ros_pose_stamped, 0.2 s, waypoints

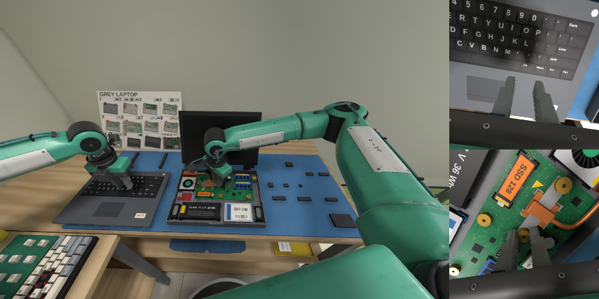R 502 -75 839, 1 -1 -100, 87 50 0, 17. L 522 254 896, 0 -1 -100, -26 -97 1, 26. Base. Camera 138 -18 1341, 73 -17 -66, -23 -97 0
right_pose: {position: {x: 0.5025, y: -0.0753, z: 0.8386}, orientation: {x: 0.500, y: 0.866, z: -0.001, w: 0.005}}
right_gripper: {position: 0.0165}
left_pose: {position: {x: 0.5215, y: 0.2544, z: 0.8961}, orientation: {x: 0.992, y: -0.129, z: 0.000, w: 0.006}}
left_gripper: {position: 0.0257}
base: {forward: 0.0000, left: 0.0000, turn_left: 0.000}

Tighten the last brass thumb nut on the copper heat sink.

right_pose: {position: {x: 0.5010, y: -0.0738, z: 0.8391}, orientation: {x: 0.444, y: 0.896, z: -0.001, w: 0.005}}
right_gripper: {position: 0.0265}
left_pose: {position: {x: 0.5210, y: 0.2554, z: 0.8959}, orientation: {x: 0.992, y: -0.129, z: 0.000, w: 0.006}}
base: {forward: -0.0001, left: 0.0001, turn_left: 0.000}
